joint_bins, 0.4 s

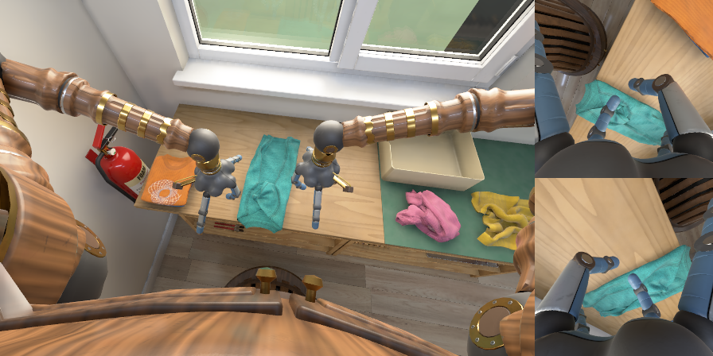R joints 34 87 -121 123 69 -66 -4, 489 -84 948, 1 0 -100, -14 99 0, 31, tips 0 -25 179, 146 0 158, 0 25 179, -146 0 157. L joints 53 90 -129 136 59 -64 -13, 417 221 946, 0 0 -100, 23 97 0, 30, tips 0 25 179, 146 0 157, 0 -25 179, -146 0 157. Torso joints 480. Base. Camera 101 11 1706, 46 7 -88, 15 -99 0

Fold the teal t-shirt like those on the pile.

131 125 122 151 111 121 146 39 128 128 128 128 128 128 128 128 128 128 128 128 133 131 126 132 127 131 120 39 128 128 128 128 128 128 128 128 128 128 128 128 128 128 128 128
